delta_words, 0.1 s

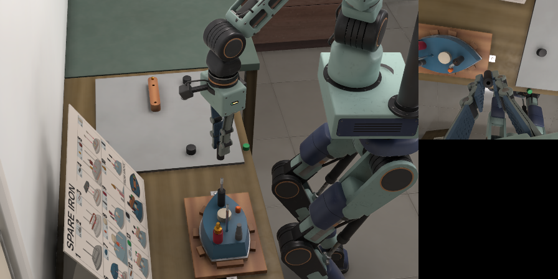R 32 1025 1138, -1 100 1, -51 -1 86, 16. Base. Camera 1988, 0 66 75, 100 -1 0

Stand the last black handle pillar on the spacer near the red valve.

R right 4 up 19 near 52 ccw 6 close 9 B500500500
